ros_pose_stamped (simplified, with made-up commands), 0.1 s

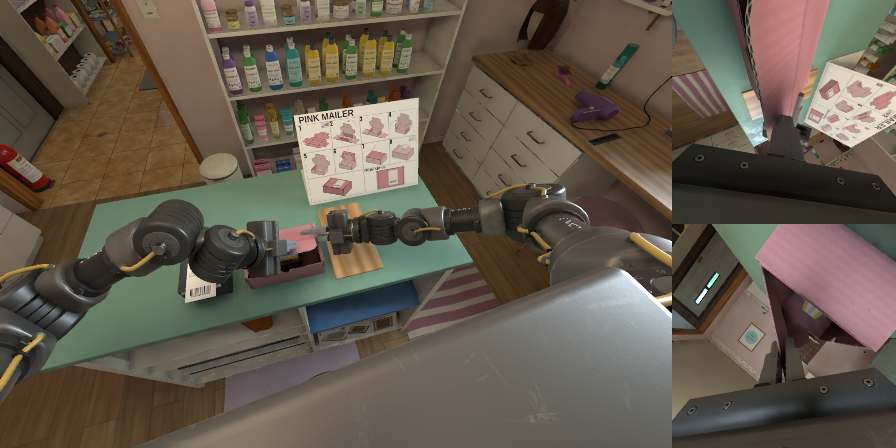R 521 -74 128, 37 89 -26, -63 3 -78, 7. L 462 -25 194, 37 -55 -75, 80 -22 56, 0. Base. Camera 119 -24 733, 55 -19 -81, -32 -95 0
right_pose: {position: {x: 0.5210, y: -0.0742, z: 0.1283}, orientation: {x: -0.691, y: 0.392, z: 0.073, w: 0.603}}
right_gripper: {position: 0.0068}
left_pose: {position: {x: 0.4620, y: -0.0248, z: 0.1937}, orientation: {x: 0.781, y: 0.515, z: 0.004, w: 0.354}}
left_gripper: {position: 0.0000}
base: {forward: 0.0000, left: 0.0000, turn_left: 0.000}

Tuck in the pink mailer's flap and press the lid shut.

right_pose: {position: {x: 0.5219, y: -0.0738, z: 0.1279}, orientation: {x: -0.689, y: 0.395, z: 0.074, w: 0.603}}
right_gripper: {position: 0.0002}
left_pose: {position: {x: 0.4521, y: -0.0326, z: 0.1663}, orientation: {x: 0.778, y: 0.535, z: 0.018, w: 0.328}}
base: {forward: 0.0001, left: 0.0000, turn_left: 0.000}
